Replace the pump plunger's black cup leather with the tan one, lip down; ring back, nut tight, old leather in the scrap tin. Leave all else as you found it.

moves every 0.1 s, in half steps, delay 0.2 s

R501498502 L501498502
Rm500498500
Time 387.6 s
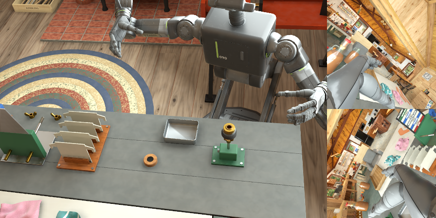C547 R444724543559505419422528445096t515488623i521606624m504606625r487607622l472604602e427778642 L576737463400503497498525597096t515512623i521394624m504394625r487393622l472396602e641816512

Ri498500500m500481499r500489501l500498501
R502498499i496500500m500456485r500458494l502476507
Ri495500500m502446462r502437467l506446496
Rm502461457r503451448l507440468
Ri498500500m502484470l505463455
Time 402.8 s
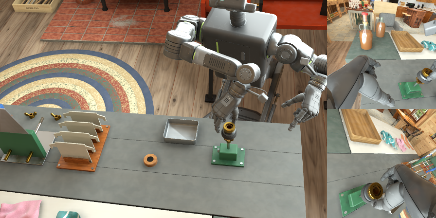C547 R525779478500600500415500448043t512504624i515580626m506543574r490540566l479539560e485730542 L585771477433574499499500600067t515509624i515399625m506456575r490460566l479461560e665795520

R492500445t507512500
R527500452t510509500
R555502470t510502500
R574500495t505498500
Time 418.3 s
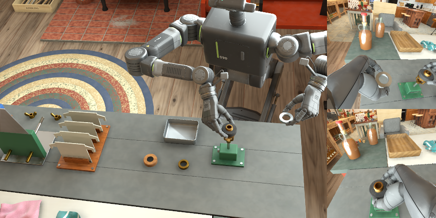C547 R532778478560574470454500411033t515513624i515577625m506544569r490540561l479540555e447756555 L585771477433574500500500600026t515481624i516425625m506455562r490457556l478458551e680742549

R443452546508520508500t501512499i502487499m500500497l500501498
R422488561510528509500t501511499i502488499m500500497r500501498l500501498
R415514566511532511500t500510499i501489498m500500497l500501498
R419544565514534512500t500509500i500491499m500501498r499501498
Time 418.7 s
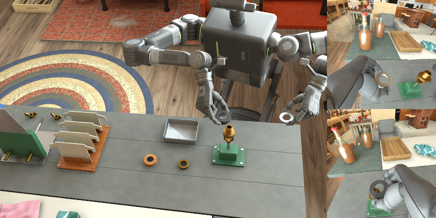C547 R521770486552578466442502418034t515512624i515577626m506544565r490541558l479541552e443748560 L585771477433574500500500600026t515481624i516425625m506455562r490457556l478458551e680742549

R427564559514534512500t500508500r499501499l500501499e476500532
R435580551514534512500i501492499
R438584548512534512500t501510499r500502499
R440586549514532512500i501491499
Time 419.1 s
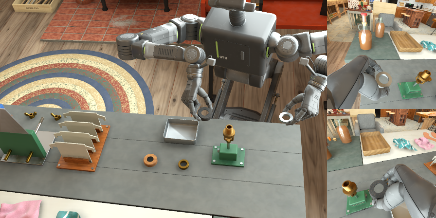C547 R507781496539584462427503432035t515511625i515577625m506545563r490542557l478542551e437748567 L585771477433574500500500600026t515481624i516425625m506455562r490457556l478458551e680742549

R440584549513532510500t501511499i501490499
R440584547513532510500
R441584546511532511500t500510499
R450572541511528511500t500509499
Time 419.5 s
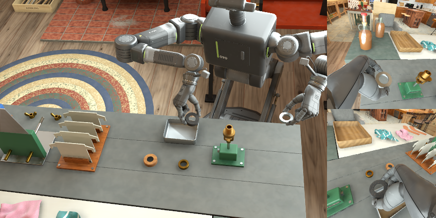C547 R493801506522590463412503453034t515512625i515577626m506545563r490543556l478542551e435754570 L585771477433574500500500600026t515481624i516425625m506455562r490457556l478458551e680742549

R461556532508522509500
R475530519504514505500
Rt500509500i501492499
R497500503t501508500 Lt502488498
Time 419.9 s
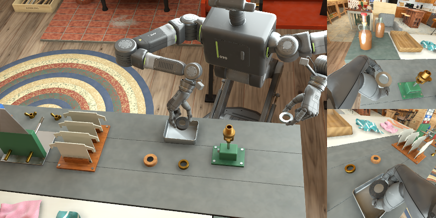C547 R486811512513593465406500465035t515511624i515577626m506545563r490543556l478542551e434759570 L585771477433574500500500600026t515481624i516425625m506455562r490457556l478458551e680742549

hold
Rt501510499i501491499
Rt500512499
Ri501490499
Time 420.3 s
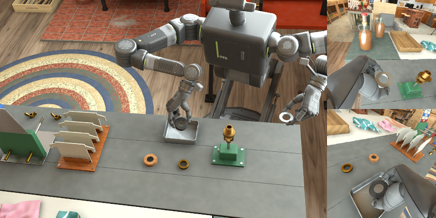C547 R486811512513593465406500465034t515512625i515577626m506545563r490543556l478542551e433759570 L585771477433574500500500600026t515481624i516425625m506455562r490457556l478458551e680742549

R498498501t500510499
hold
hold
Rt501508500i501491499
Ri501492499
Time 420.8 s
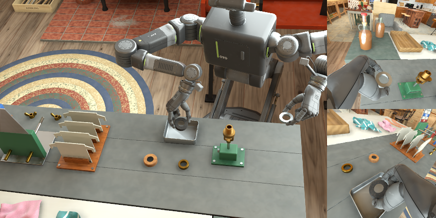C547 R486811512513593465406500465035t515511625i515577626m506545563r490543556l478542551e433759570 L585771477433574500500500600026t515481624i516425625m506455562r490457556l478458551e680742549

Rr500500501
R498504501t500510499m500500501l500500501
R498518501t500512499i500490499
R498534501m500501500r500500499
R498544501t501510499m500500499l501500499
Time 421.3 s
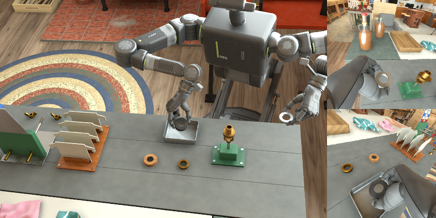C547 R486813511513593465406500465034t515512625i515577626m506545564r490543557l478542552e433760570 L585771477433574500500500600026t515481624i516425625m506455562r490457556l478458551e680742549

R498544501t501509499i501491498
R499542503t501507500i501492499
R501532502t500506499i501493499m500500501r500500501l500500501e502512495
Rt500510499i501491499
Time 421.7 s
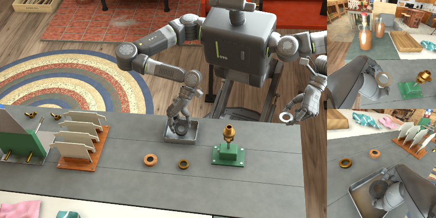C547 R486821511513593465406500465035t515512625i515577625m506545563r490543556l478542551e434765570 L585771477433574500500500600026t515481624i516425625m506455562r490457556l478458551e680742549

R499502503t500513499i501489499
Rm500500499r500500499
Rt500511499l500500499
Rt500508500i501491499
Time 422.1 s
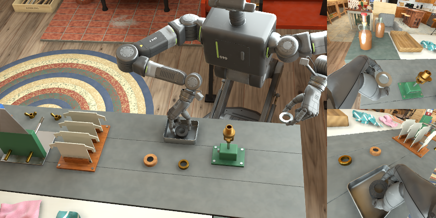C547 R486824511513593465406500465034t515512624i515577626m506545563r490543556l478542552e434766569 L585771477433574499500500600026t515481624i516425625m506455562r490457556l478458551e680742549

Rt500503500i500496500m500500501
Rt500499500i500501500r500500501l500500501
R498496501
R498494501t500499500i500502500
R498478501t500498500i500502500
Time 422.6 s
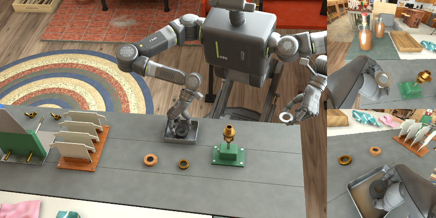C547 R486824511513593465406500465036t515511625i514579626m506545564r490543557l478542551e434765569 L585771477433574500500500600026t515481624i516425625m506455562r490457556l478458551e680742549

R499458503t500496500i500505500
R496434500t500491500i500511500m500499505r500499502l500500501
R491422493497498499500t500487500i500515500m500500506r500497504l501498503
R469436472492494497500t500484499i500516499m500500506r500497504l501499503
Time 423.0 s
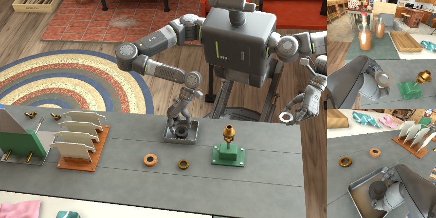C547 R486816511513593465406500465044t515506625i514585626m506544565r490542558l478542552e433762570 L585771477433574500500500600026t515481624i516425625m506455562r490457556l478458551e680742549

R444462450486492493500i501512499m500499505r500499506l501498505
R425484436483490492500m500499504r500501504
R418494430481490491500t500499500r500501503
R420504429478490490500r500500502l500500502
